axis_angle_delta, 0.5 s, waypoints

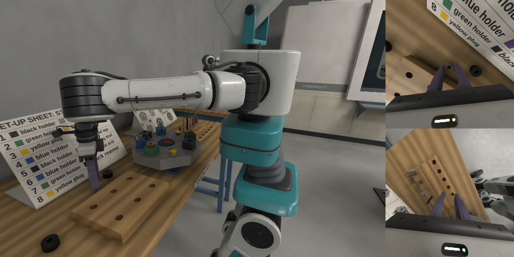R 361 -361 192, 0 0 -100, -81 59 0, 30. L 520 306 42, 0 0 -100, 73 -69 0, 34. Base. Camera -45 691 472, 40 -85 -35, -90 -43 2

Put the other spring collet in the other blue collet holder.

right position: 0.0 0.0 0.0
left position: 0.0 0.0 -0.9; rotation: -0.43 -0.54 0.73 0.6; gripper: 0.0
base: 0.0 0.0 0.0
